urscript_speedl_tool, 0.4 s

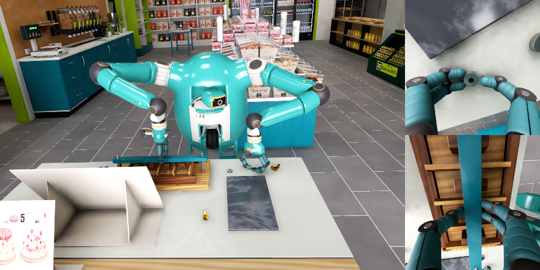R -204 598 1140, -4 100 8, 5 -8 100, 28, tips 0 -22 145, 12 23 147, -12 23 147. L 193 697 1164, 1 100 0, -83 1 55, 24, tips 0 22 129, 12 -20 130, -12 -19 130. Base. Camera 696, -2 40 91, 100 5 0

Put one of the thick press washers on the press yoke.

speedl(in_tool([0.001, 0.005, -0.052, -0.01, -0.03, 0.47]), a=5) # right
rq_move(162) # right
set_thumb([0.000, -0.023, 0.002]) # right
set_index([0.000, 0.016, 0.000]) # right
set_middle([0.000, 0.019, 0.000]) # right
speedl(in_tool([0.000, -0.001, 0.001, 0.00, 0.00, 0.00]), a=5) # left
rq_move(225) # left
set_thumb([0.000, -0.004, -0.001]) # left
set_index([0.000, 0.011, 0.000]) # left
set_middle([0.000, 0.014, 0.000]) # left
set_base([0.000, 0.000, 0.000])
